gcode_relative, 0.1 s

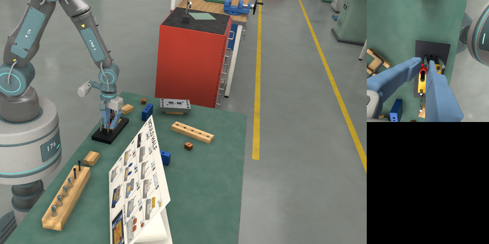R 377 105 62, -3 1 -100, -98 22 3, 15. Base. Camera 906 -1093 924, -14 83 -53, 97 23 11

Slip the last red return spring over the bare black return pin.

G91 G1 X0.0 Y0.0 Z0.0 A0.0 B0.0 C0.0 S30.1
